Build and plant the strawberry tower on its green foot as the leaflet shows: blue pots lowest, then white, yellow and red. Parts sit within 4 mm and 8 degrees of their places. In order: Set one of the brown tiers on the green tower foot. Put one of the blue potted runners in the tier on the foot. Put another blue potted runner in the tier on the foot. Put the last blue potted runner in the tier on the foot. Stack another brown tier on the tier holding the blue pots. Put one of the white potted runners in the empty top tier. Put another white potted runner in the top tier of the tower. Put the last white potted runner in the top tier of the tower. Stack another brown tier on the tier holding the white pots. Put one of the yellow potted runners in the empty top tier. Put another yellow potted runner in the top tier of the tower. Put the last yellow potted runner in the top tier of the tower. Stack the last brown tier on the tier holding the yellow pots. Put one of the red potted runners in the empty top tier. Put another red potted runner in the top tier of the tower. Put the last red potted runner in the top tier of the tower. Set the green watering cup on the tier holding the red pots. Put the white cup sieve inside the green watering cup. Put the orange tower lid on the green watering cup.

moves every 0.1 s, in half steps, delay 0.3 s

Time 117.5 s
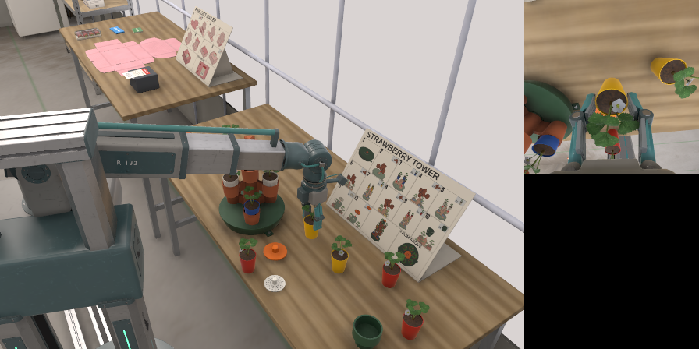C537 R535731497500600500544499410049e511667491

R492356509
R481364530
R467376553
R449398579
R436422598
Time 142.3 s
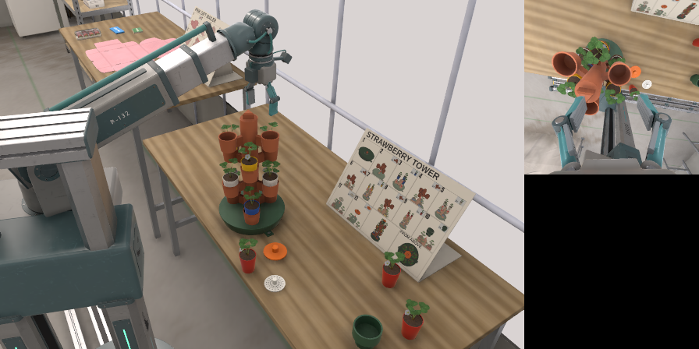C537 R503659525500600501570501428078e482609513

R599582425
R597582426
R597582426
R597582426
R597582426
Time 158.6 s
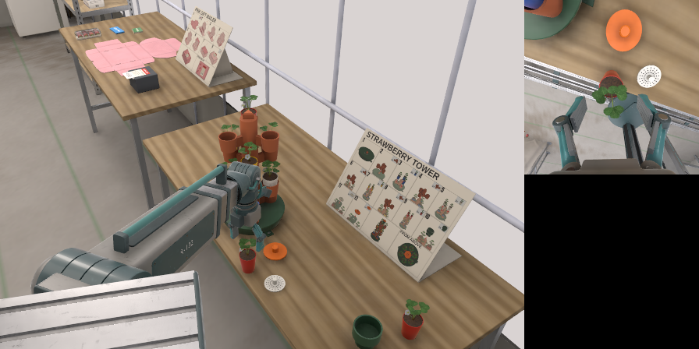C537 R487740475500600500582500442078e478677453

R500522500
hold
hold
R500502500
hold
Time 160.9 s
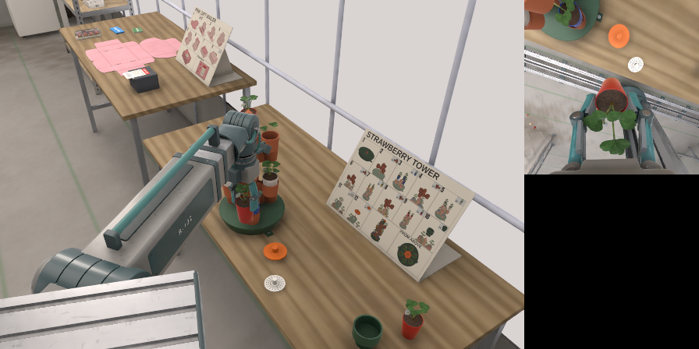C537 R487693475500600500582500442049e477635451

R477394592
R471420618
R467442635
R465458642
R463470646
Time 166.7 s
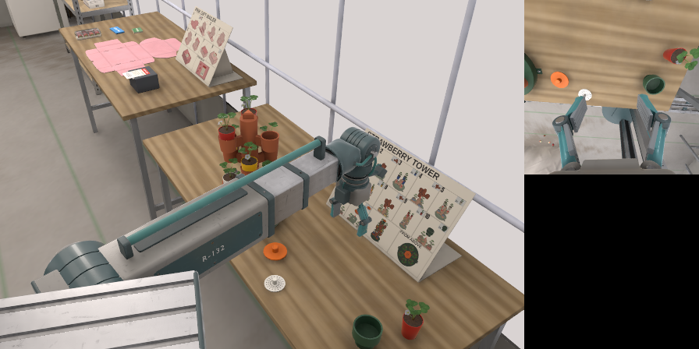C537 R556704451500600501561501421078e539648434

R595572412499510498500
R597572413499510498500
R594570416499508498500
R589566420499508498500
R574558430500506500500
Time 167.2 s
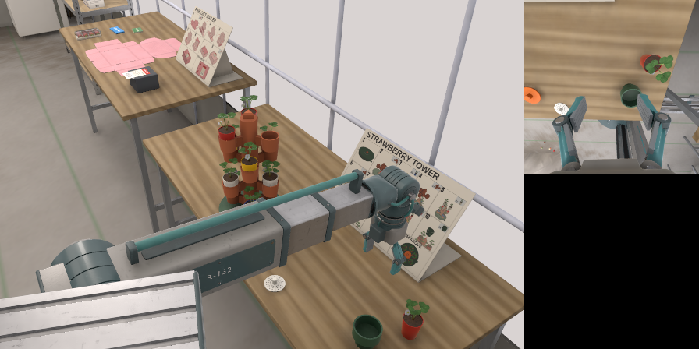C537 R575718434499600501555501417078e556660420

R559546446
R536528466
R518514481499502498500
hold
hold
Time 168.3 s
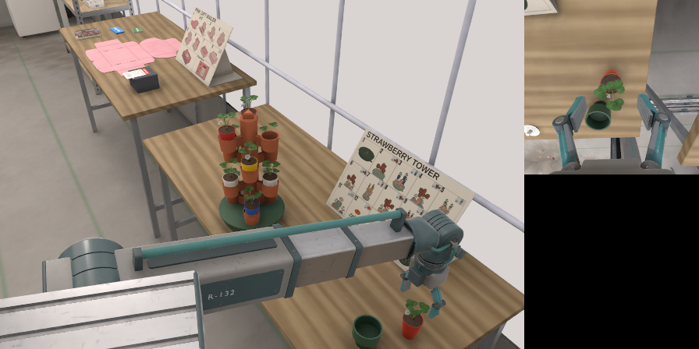C537 R592731418500600500551500414078e570671409

R500574500
R500558500500500500468
R500538500
R500522500
R500510500
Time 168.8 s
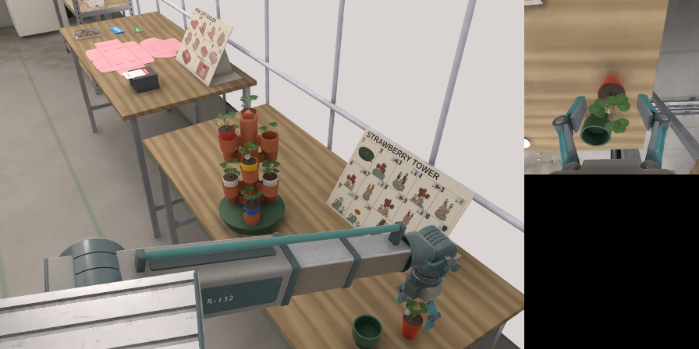C537 R592746419500600500551500414078e570683409

hold
hold
hold
hold
R494482508
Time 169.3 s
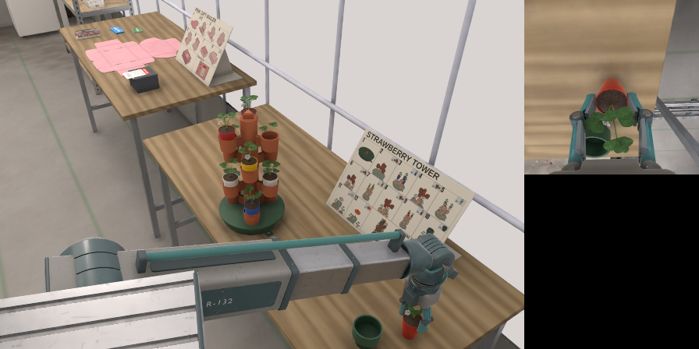C537 R592749418500600500551500414049e570685409

R488460516501502502500
R469436538500504500500
R452422558500506500500
R437418576500508500500
R430416587500508500500
R426416591500508500500
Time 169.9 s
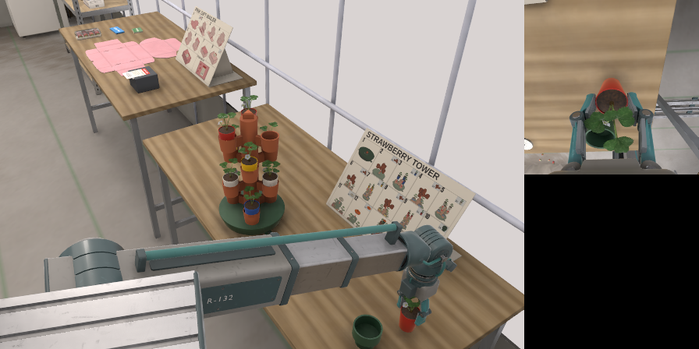C537 R589741423500600500550500413049e566679413

R423416594501508502500
R423418594501510502500
R424416595501510502500
R424416595500510500500
R424416595500508500500
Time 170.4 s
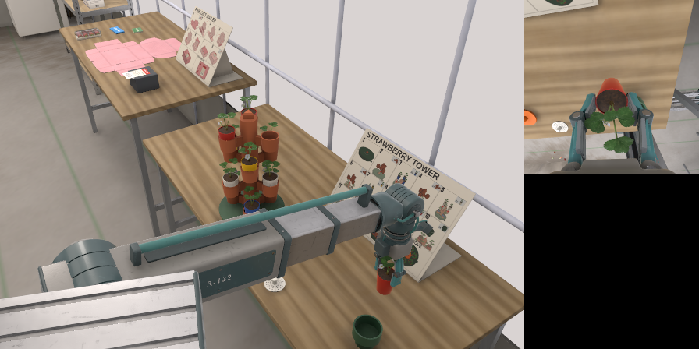C537 R574725441500600500545500410049e553664428

R423418594500508500500
R423418594501508502500
R423418594501508502500
R424416595501508502500
R424416595500508500500
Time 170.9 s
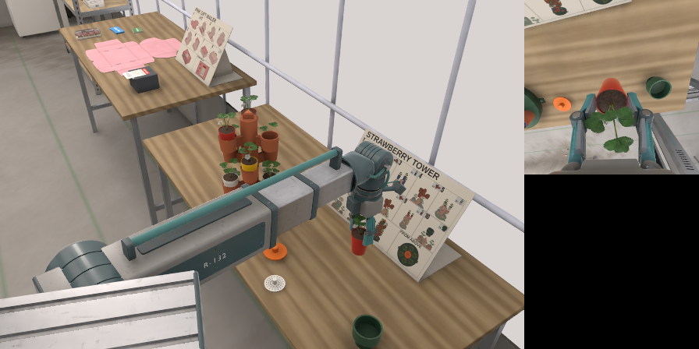C537 R559708460500600500539500408049e540650443

R424416595500510500500
R423416594500510500500
R423418594501510502500
R423418594501508502500
R424418595501508502500
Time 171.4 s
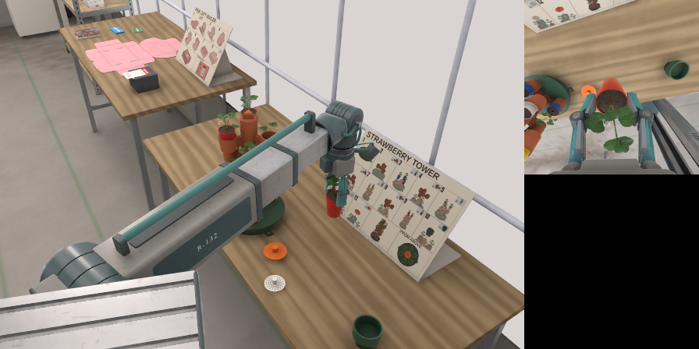C537 R544691479500600500533500406049e527636460

R424418595500508500500
R424416595500508500500
R424416595500508500500
R423416594501508502500
R422420597501510502500
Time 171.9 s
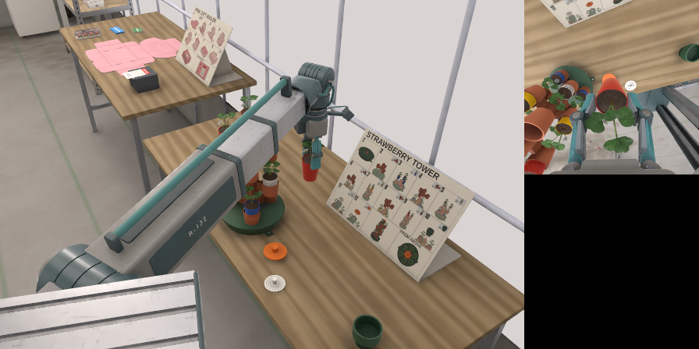C537 R528675497500600500527500404049e515622476

R421426598501510502500
R421438598500508500500
R423456594500508500500
R438490575
R458518552501504502500
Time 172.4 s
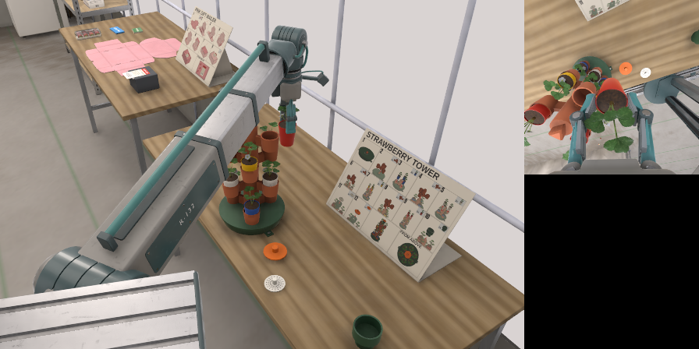C537 R513659517500600500521500402049e503608494

R478526527
R491518514
hold
hold
hold
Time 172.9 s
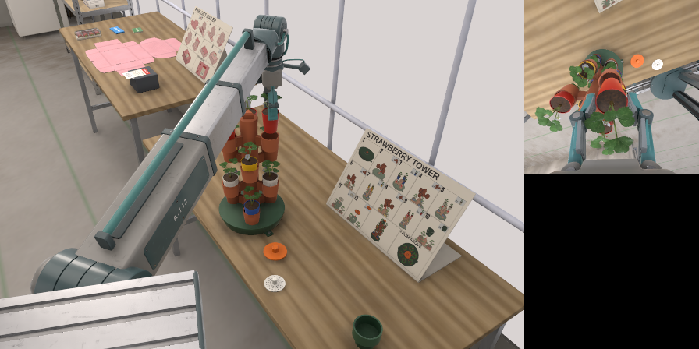C537 R504660527500600500519500402049e496609504

hold
R500526500
R500552500
R500568500
R500564500
R500550500
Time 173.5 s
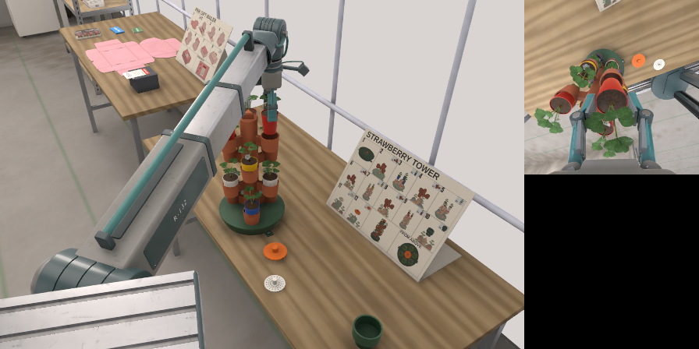C537 R504664527500600500519500402049e496612504

R500536500500500500529
R500524500
hold
hold
R500502500
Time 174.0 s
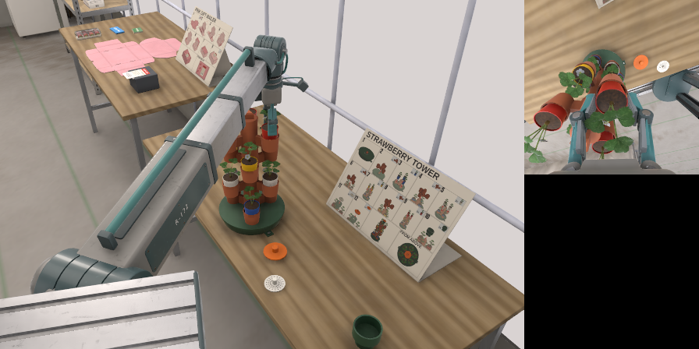C537 R504674527500600500519500402049e495620504

hold
hold
hold
hold
R500460500
R500422497
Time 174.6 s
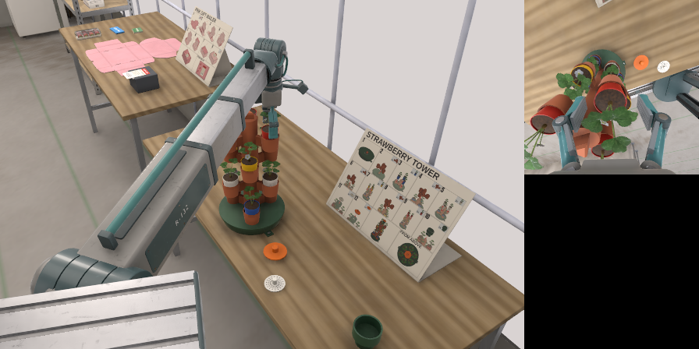C537 R504674527500600500519500402078e495621504

R503384492
R510376478500498500514
R528404447500496500500
R544446414499494498500
R556492388499494498500
R562524377500494500500
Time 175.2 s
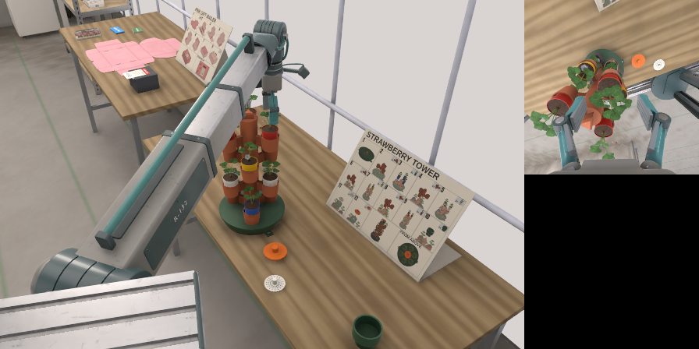C537 R505657526500600501519501402078e497605502

R564544375500494500500
R564554375500494500500
R562560377500494500500
R561562378499494498500
R561562378499494498500
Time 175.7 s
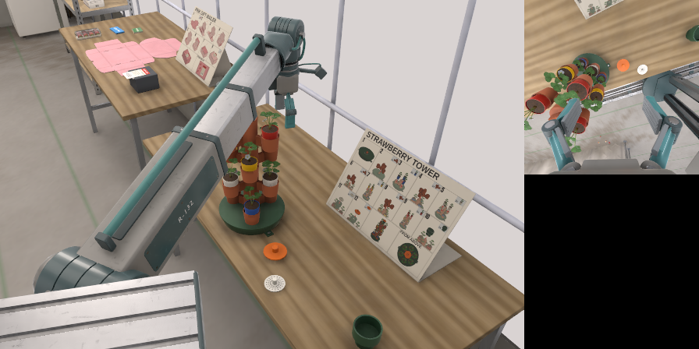C537 R516657504500600501523501403092e506608480

R562560380499494498500
R561562378500494500500
R561560378500494500500
R561562378500494500500
R561562378499492498500
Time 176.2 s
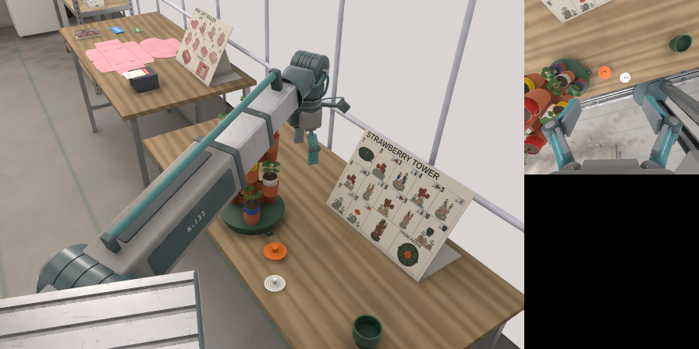C537 R529670480500600501527501404092e515619457

R562560380
R562560380499494498500
R562560380499494498500
R559564379497494500500
R559566382499494498500
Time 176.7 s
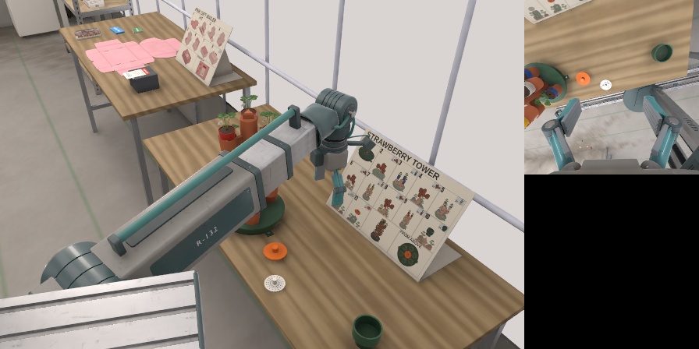C537 R541682455500600501532501405092e524629436

R558572383500494500500
R556578388500492500500
R554588392
R549598404499494498500
R544610417499494498500
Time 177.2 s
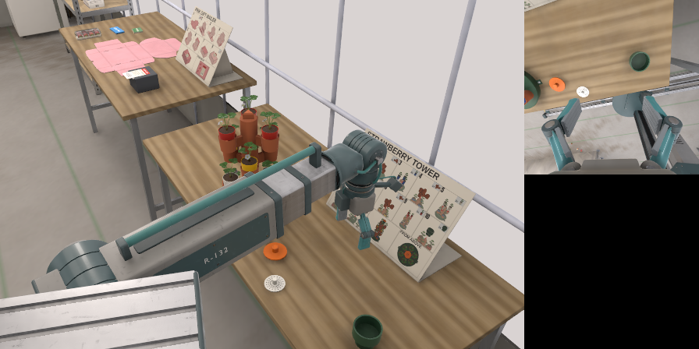C537 R553695432500600501536501407092e534641416

R531624438499494498500
R520634459499494498500
R510638478499494498500
R505634490499494498500
R500614497500494500500
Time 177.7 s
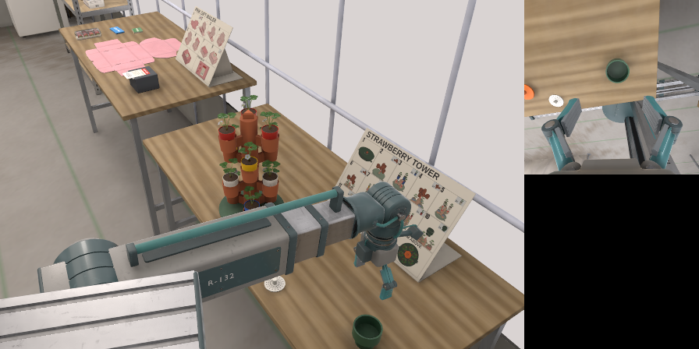C537 R562716415500600501540501408092e540659403

R500590500
R498556501
R500530500
hold
hold
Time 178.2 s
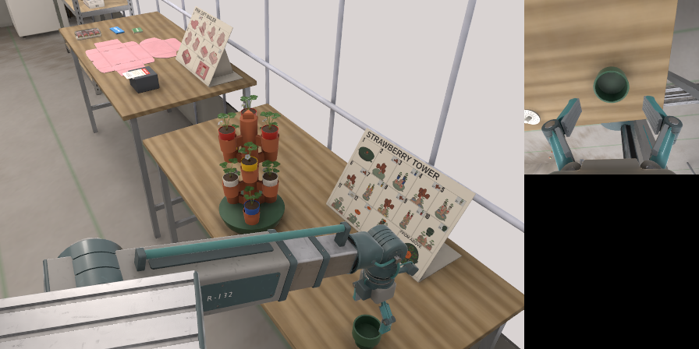C537 R563740413500600500543500410092e541677403

hold
hold
R498532501
R498560501
R498568501
R500554500500500500473
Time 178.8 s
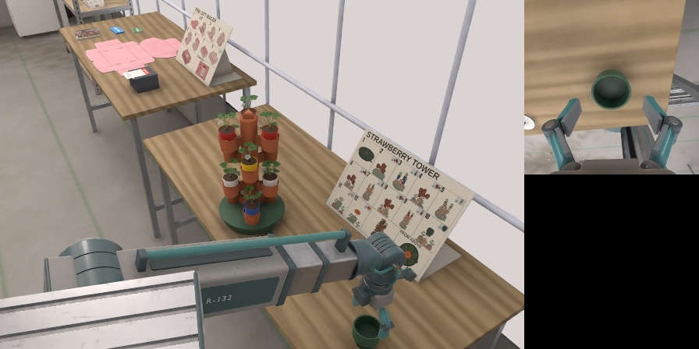C537 R563742413500600501544500410092e541679403

R500532500
R500518500
hold
hold
hold
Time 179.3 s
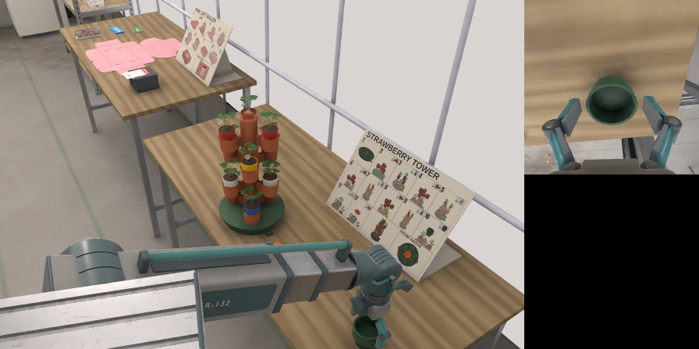C537 R563753413500600500544500410084e542687403

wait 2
R500476500
R500448500
R500410500
R497382503
R489364512
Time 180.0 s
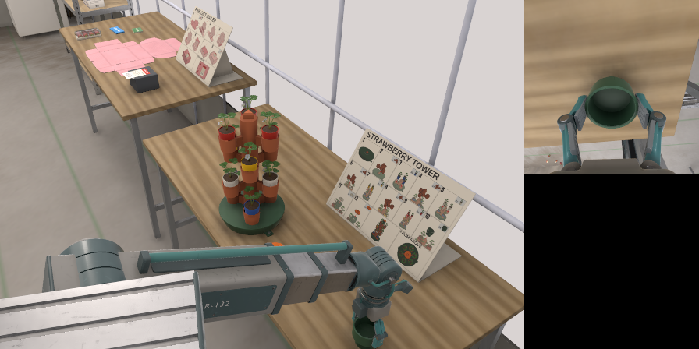C537 R563752413500600500544500410070e542685403

R477360525
R463364543
R451372559
R438382575
R430392585
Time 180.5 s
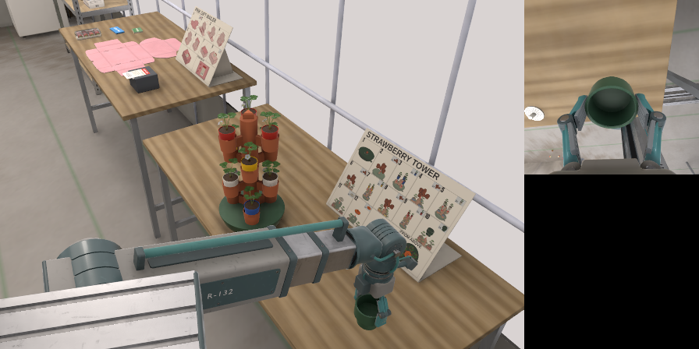C537 R561728415500600500543500410070e538664405

R426402591
R422408597
R419414599
R418416601
R418418603
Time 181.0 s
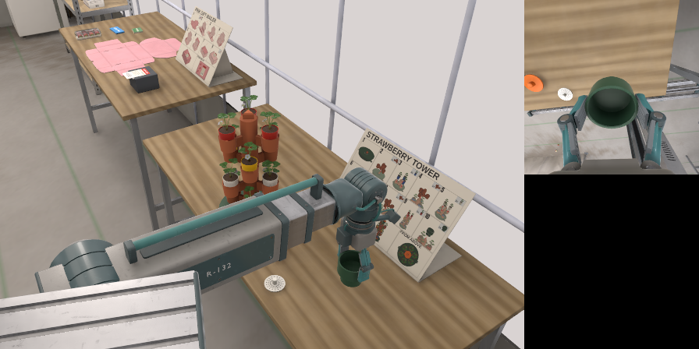C537 R549705430500600500544500410070e527646418

R421418604
R422418605
R423420607
R426420607
R427420608
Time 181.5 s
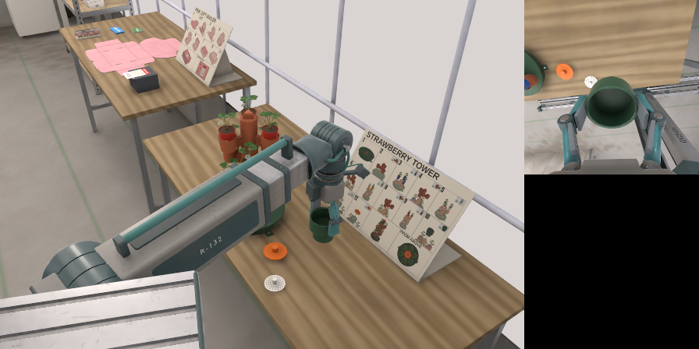C537 R533689451500600500544500410070e514633435

R431418610
R433418612
R435418615
R438418615
R441418618
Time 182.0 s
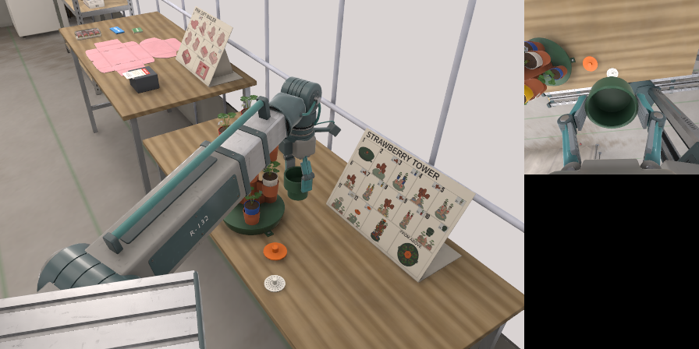C537 R518673472500600500544500410070e503619454

R444418618
R445420620
R448420620
R446422621
R448424623500500500500
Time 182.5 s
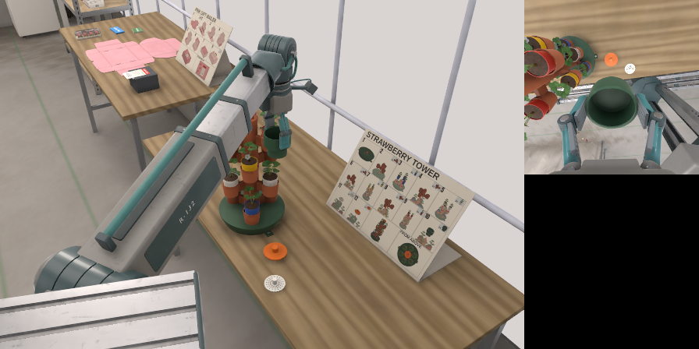C537 R506656495500600500544500410070e495605476

R446434627
R444450628
R448488620
R455528603
R470558572
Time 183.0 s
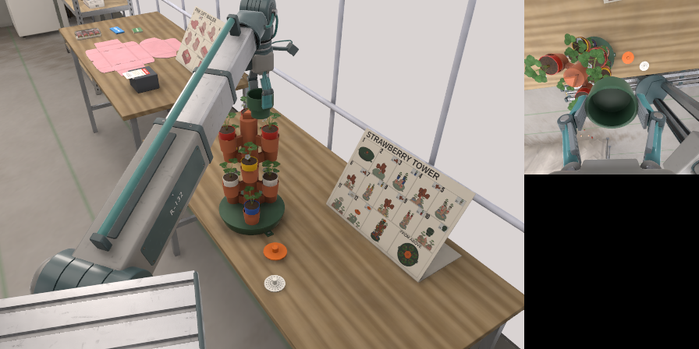C537 R496642519500600500544500410070e487592500

R484568540
R495550515
hold
R499510498
hold
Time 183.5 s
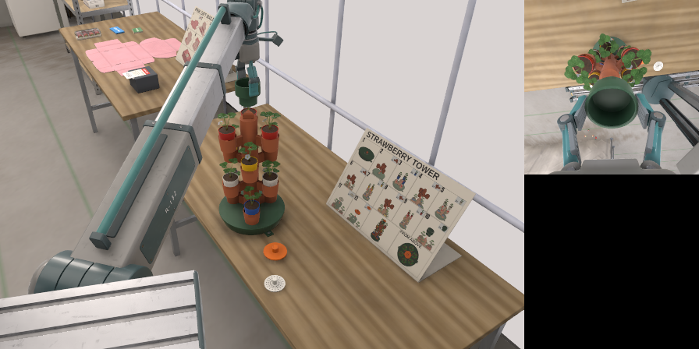C537 R488648536500600500543500410070e482599513

hold
hold
R501502502
R501506502
R501510502
R501514502
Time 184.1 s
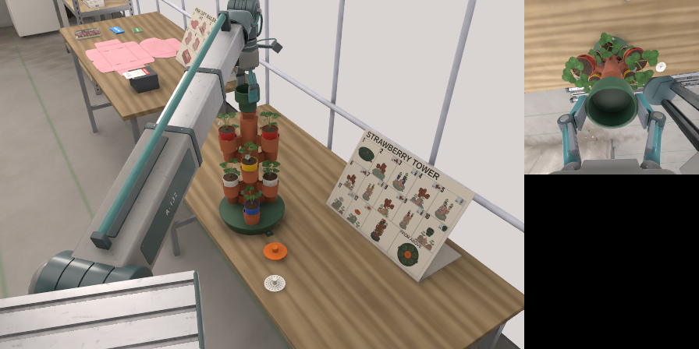C537 R488650536500600500544500410070e482600513

R500514500
R500514500
R500512500
R500510500
R500510500
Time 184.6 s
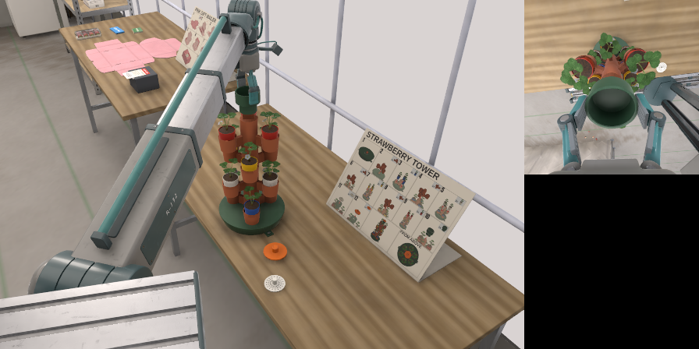C537 R488653536500600500544500410070e482602513

R500500500
hold
hold
hold
hold
hold
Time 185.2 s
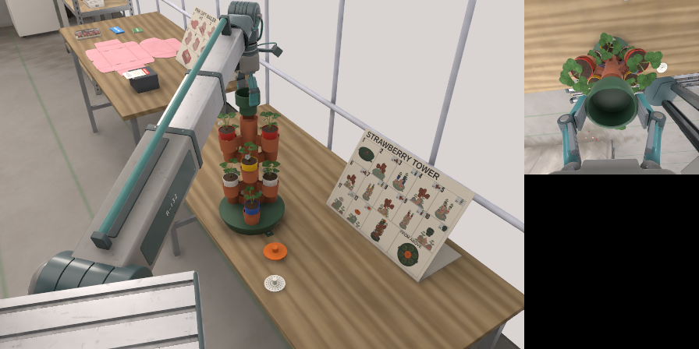C537 R488653536500600500543500410070e482602513

R500500500500492500500
R500498500500476500500
R500498500500446500500
R498498501500414500500
R500500500500410500500
R500502500500434500500
R500506500
